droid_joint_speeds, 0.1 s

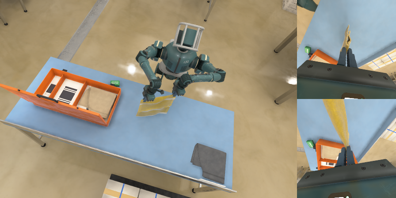R joints 122 15 -109 52 -74 102 -89, 585 -178 398, 12 -20 -97, 86 52 0, 4. L joints 128 17 -102 79 126 -90 1, 464 28 400, 6 -12 -99, 86 51 -1, 6. Torso joints 398. Base. Camera 1257 -141 1599, -50 -1 -87, -26 96 14

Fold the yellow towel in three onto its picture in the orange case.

[-0.01, -0.11, -0.04, -0.23, -0.22, -0.13, -0.63, 0.99, 0.14, -0.18, -0.02, -0.01, 0.09, 0.16, 0.63, 0.93, 0.000, 0.000, 0.000, 0.00]
